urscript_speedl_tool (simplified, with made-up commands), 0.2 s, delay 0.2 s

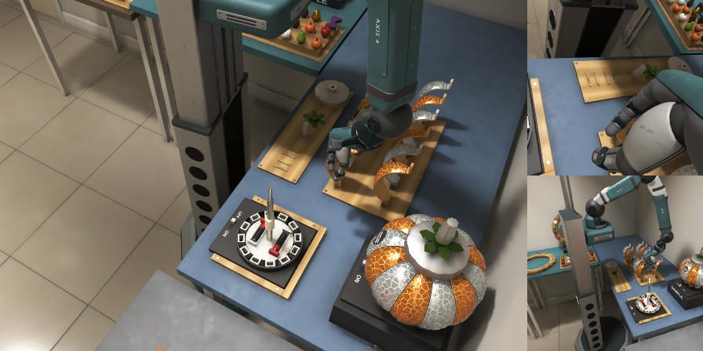R 155 805 630, -13 96 -24, -22 21 95, 8, tips 15 30 124, 15 62 125, 6 44 74. Base. Camera 978, 0 79 61, 100 0 0

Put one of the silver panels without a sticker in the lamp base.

speedl(in_tool([-0.196, 0.103, -0.113, -0.02, -0.25, -1.01]), a=5)
rq_move(237)
set_thumb([0.000, 0.000, 0.000])
set_index([0.000, 0.000, 0.000])
set_middle([0.000, 0.000, 0.000])
set_base([0.000, 0.000, 0.00])
